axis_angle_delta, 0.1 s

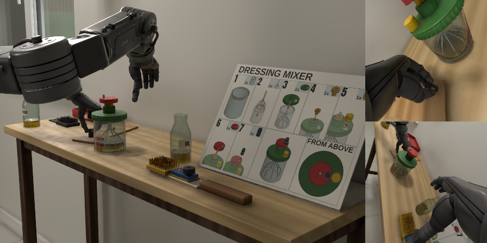R 446 -318 209, 7 7 -100, 70 71 10, 81, tips 13 -25 94, 17 104 95, 3 104 96, -11 105 93, -24 99 76. L 541 62 43, 0 -1 -100, -77 64 0, 9, tips 13 -28 104, 20 -49 105, 6 -50 105, -9 -35 47, -18 -35 43. Base. Camera -256 -1255 394, 65 73 -21, 74 -67 1

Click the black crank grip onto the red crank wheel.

right position: 0.0 0.0 0.0; index: 0.0 0.0 0.0; ring: 0.0 0.0 0.0; little: 0.0 0.1 -0.1
left position: -0.1 -0.4 3.6; rotation: 0.59 -0.39 -0.71 0.7; gripper: 0.0; thumb: 0.1 -1.0 -0.4; index: -0.1 0.5 -0.2; middle: 0.0 0.5 -0.2; ring: 0.0 0.0 0.0; little: 0.0 0.0 0.0
base: 0.0 0.0 0.0
